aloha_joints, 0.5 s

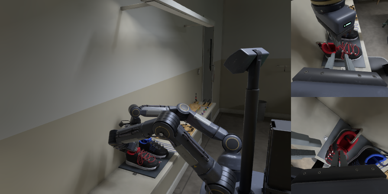R joints -11 64 51 45 -59 99 3, 587 12 150, 0 0 -100, 64 -77 0, 4. L joints -2 37 -4 76 36 67 -111, 570 85 165, 8 -77 -64, -99 1 -14, 30. Torso joints 470. Base. Camera -27 975 719, 47 -85 -23, -88 -48 -4
[-0.038, 0.643, -0.073, 1.334, 0.631, 1.164, -1.936, 0.27, -0.185, 1.121, 0.883, 0.779, -1.031, 1.721, 0.056, 0.04, 0.470, 0.000, 0.000, 0.000]

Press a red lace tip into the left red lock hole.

[-0.037, 0.646, -0.073, 1.329, 0.631, 1.166, -1.935, 0.27, -0.166, 1.132, 0.877, 0.815, -1.032, 1.687, 0.070, 0.00, 0.470, 0.000, 0.000, 0.000]
